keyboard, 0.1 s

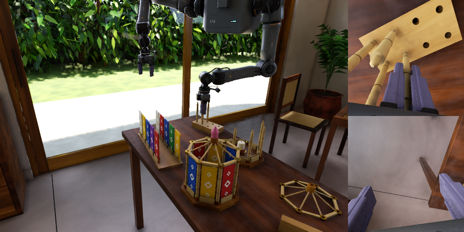R -189 297 1494, 0 100 0, 79 0 -61, 94. L 182 480 1253, -1 100 0, 13 0 -99, 11. Base. Camera 600, 0 38 93, 100 -1 0

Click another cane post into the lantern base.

L> r11 x11
